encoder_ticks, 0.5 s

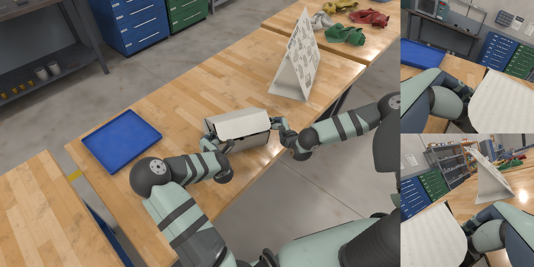R joints 114 25 53 118 53 67 73, 589 -99 113, 74 58 -34, 62 -78 1, 5, tips 13 29 105, 16 48 107, 3 45 105, -10 42 101. L joints 117 29 48 120 41 66 63, 585 111 115, 73 -60 -34, -64 -77 0, 4, tips 16 -28 105, 19 -47 107, 4 -41 105, -10 -42 101. Torso joints 618. Base. Camera 24 268 814, 64 -12 -76, -26 -96 -7
3350,2332,2649,3387,2654,2805,2879,5,13,29,105,16,48,107,3,45,105,-10,42,101,3383,2378,2597,3417,2510,2803,2764,4,16,-28,105,19,-47,107,4,-41,105,-10,-42,101,618,0,0,2048

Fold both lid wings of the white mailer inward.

3349,2338,2666,3406,2686,2805,2897,14,12,24,104,18,54,106,3,51,105,-10,48,101,3387,2397,2620,3454,2555,2812,2783,13,16,-22,105,21,-54,106,4,-48,104,-10,-49,101,618,0,0,2048
